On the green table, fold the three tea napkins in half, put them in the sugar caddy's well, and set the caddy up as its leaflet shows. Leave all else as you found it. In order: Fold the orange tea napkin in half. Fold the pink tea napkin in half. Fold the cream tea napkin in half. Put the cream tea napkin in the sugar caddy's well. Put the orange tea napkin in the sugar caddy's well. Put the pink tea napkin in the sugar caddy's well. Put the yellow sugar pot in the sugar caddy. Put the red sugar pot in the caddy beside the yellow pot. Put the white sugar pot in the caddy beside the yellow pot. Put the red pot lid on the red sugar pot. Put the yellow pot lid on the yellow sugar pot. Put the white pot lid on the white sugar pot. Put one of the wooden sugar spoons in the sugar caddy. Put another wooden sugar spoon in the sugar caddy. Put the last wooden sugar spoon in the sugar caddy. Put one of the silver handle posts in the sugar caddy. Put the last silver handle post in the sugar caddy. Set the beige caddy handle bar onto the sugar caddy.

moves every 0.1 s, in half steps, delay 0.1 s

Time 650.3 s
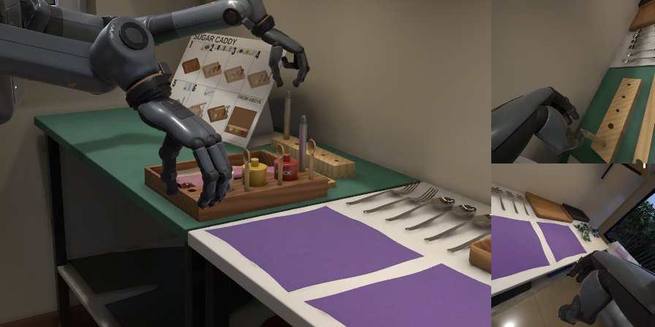C516 R484572473502600499588498452055t516511624i527582625m506583625r484583621e376512454 L528567666503600502400503498025t517473624i525433625m506433625r487460567e417541682

hold
L500502500
L500508500
L498518500
L498524500
L500526502502502500500
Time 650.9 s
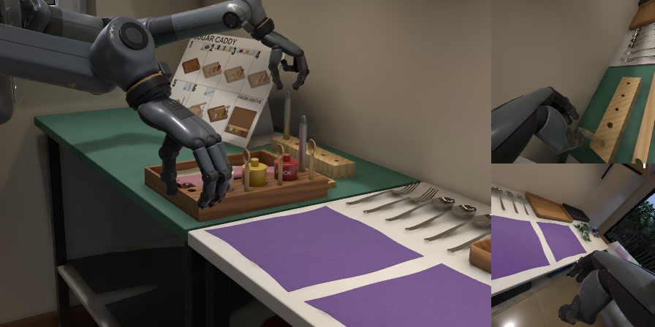C516 R484572473502600499588498452055t516511624i527582625m506583625r484583621e376512454 L528570666503600502400503498025t517473624i525433625m506433625r487460567e416542682

L500528502
L500530500500500500500
L500530500
L500528500
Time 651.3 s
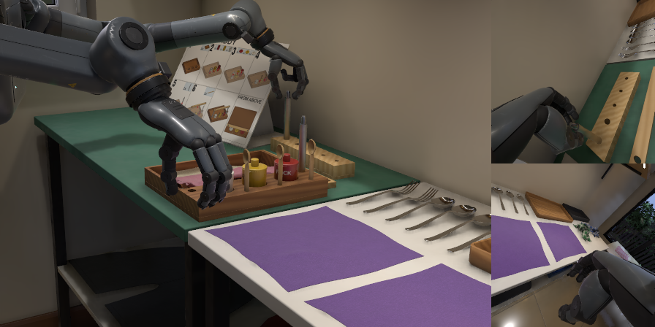C516 R484572473502600499588498452055t516511624i527582625m506583625r484583621e376512454 L528576666503600502400503499025t517473624i525433625m506433625r487460567e415545682

L500524500
L500518500
L500512500
hold
